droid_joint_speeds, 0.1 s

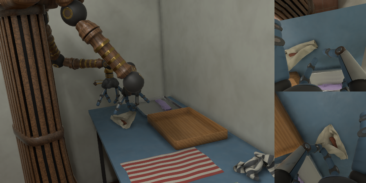R joints 57 38 -108 109 36 -94 -33, 498 -98 115, 0 1 -100, -4 100 1, 0, tips 0 -5 175, 146 0 157, -1 14 178, -146 0 158. L joints 60 47 -113 112 42 -90 -15, 498 147 128, 0 0 -100, -23 97 0, 30, tips 0 25 179, 146 0 158, 0 -25 179, -146 0 157. Torso joints 583. Base. Camera -579 -1548 725, 59 76 -26, 77 -63 -8

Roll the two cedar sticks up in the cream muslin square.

[-0.10, -0.01, 0.09, -0.15, -0.01, 0.07, -0.03, 1.00, 0.000, 0.000, 0.000, 0.000, 0.000, 0.000, 0.000, 0.000, 0.000, 0.000, 0.000, 0.000, 0.00, 0.00, 0.00, 0.00, 0.00, 0.00, 0.00, 0.85, 0.000, 0.000, 0.000, 0.000, 0.000, 0.000, 0.000, 0.000, 0.000, 0.000, 0.000, 0.000, 0.000, 0.000, 0.000, 0.00]
